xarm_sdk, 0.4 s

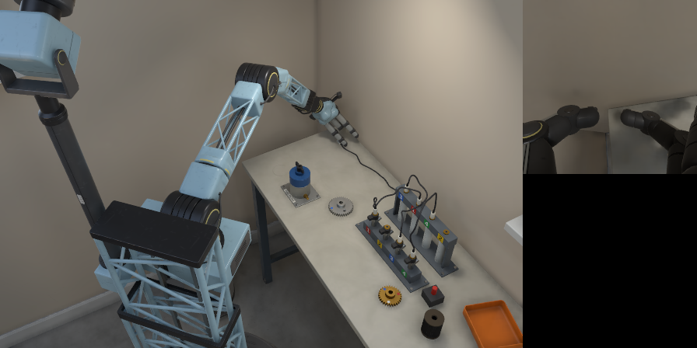R 1054 -165 58, 60 -40 -70, -74 -61 -28, 27, tips 0 -26 158, 30 123 159, 0 24 160, -30 125 156. Base. Camera -743 -604 1523, 65 31 -70, 36 -93 -7
arm.set_servo_cartesian([1054.3, -164.8, 57.8, -157.8, -41.3, -65.5])
arm.set_gripper_position(150)
arm.move_thumb(0.0, -26.0, 157.7)
arm.move_index(30.3, 122.7, 158.9)
arm.move_middle(0.0, 24.1, 160.1)
arm.move_ring(-30.3, 125.1, 156.5)
base.move(0.0, 0.0, 0.0)

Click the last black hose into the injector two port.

arm.set_servo_cartesian([1027.4, -143.4, 57.3, -157.3, -41.2, -66.0])
arm.move_thumb(0.0, -25.9, 157.9)
arm.move_index(30.3, 124.8, 157.3)
arm.move_middle(0.0, 24.1, 160.2)
arm.move_ring(-30.3, 125.1, 156.6)
base.move(-0.1, 0.0, 0.0)
